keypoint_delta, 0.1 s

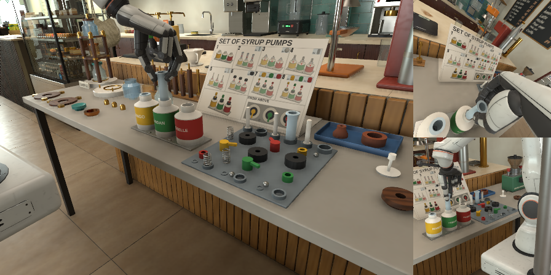R -138 151 793, 5 100 0, 99 -5 11, 19, tips 22 44 176, 33 85 178, 9 83 178, -15 61 79, -31 60 72. Base. Camera 338, -2 41 91, 100 4 0

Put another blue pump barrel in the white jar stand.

R500506500515499501485500498t500510498i499495498m500494498r500501500l501500500
